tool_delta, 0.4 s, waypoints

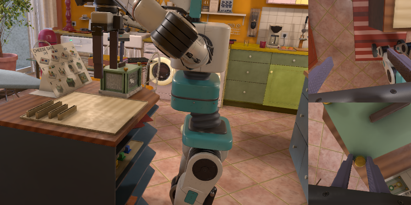R -207 324 1763, -1 100 0, -81 0 -58, 31. L -134 185 846, 0 100 0, 16 0 99, 128. Base. Camera 1356, 2 32 95, 100 -5 0

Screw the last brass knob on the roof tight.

R500500500500500469496 L500500500 B500500500
